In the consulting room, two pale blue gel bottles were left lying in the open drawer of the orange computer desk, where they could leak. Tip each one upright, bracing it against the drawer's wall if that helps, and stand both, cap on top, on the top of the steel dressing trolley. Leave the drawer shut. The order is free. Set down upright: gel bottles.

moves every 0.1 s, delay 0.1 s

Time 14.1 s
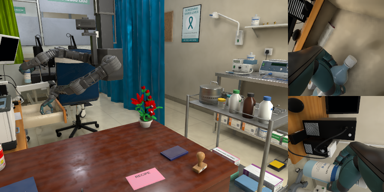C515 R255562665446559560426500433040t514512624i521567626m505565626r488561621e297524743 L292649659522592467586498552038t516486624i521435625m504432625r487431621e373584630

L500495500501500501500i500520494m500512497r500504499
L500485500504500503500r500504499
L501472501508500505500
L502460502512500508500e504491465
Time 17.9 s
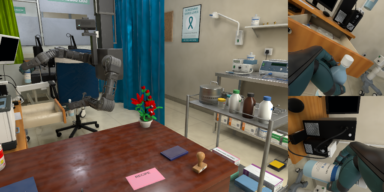C515 R255562666446559560426500433040t514512624i521567626m505565626r487561621e297524743 L326642689437541566572500569036t516487624i522438625m504434625r488434621e431612603

L449499466e484496498
Rt502532493i500482494m500488495 L448499465e479493496
L449498466500500501500e478493498
L450498467e479495502
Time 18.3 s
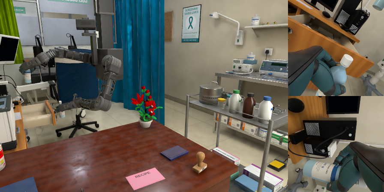C515 R255562666446559560426500433040t515512624i521567626m504565626r487561621e297524743 L308642677437541566572500570036t516487624i520437625m504435626r488434621e424611602

L450498466e476493501
L450498466500500500500e471489498
L449497465e468486498
L452497466e469486500
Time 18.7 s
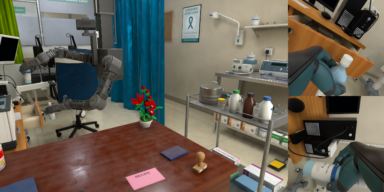C515 R255562666446559560426500433040t515511624i522567626m504565625r487561621e297524743 L290642666436540566572500570036t516487624i520437625m504435626r488434621e415608603

L455497468
L461498472500500501500t500469493i500516494
L467498476
L474498481
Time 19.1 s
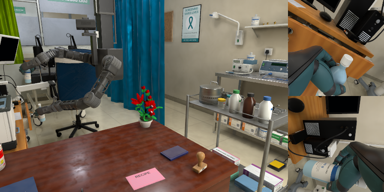C515 R255562666446559560426500433040t515511624i522567626m504565625r487561621e297524743 L274642656436540566572500570036t516487624i520437625m504435626r488434621e404604604

L479498484
L487498489
hold
hold
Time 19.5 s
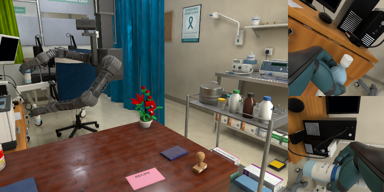C515 R255562666446559560426500433040t515511624i522567626m504565625r487561621e297524743 L268641652436540566572500570036t516487624i521438625m504435626r488434621e399602606

L497499497
hold
L496499497500500500500
L495499496
L494500495t499469493m500509496
L493500495
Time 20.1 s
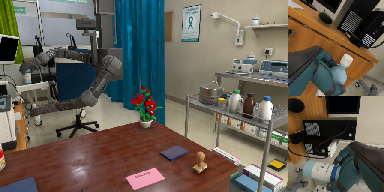C515 R255562666446559560426500433040t515511624i522567626m504565625r487561621e297524743 L268641652436540565571500570036t516487624i521438625m504435626r488434621e399602607

L493500495
L494500495
L494500495
L494500495
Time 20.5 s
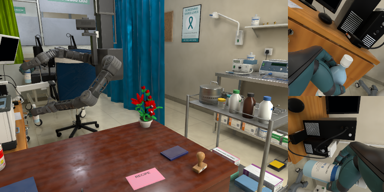C515 R255562666446559560426500433040t515511624i522567626m504565625r487561621e297524743 L266641651436540565571500570036t515487624i521438625m504435626r488434621e398601607

L493500494
L493500494
L494500495
L494500495
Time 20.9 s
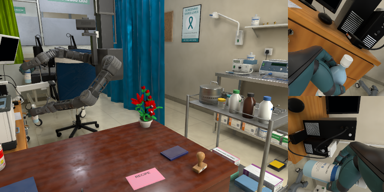C515 R255562666446559560426500433040t515511624i522567626m504565625r487561621e297524743 L265641650436540565571500570036t515487624i521438625m504435626r488434621e397601608

L494500495
L498499499500500500500
hold
hold
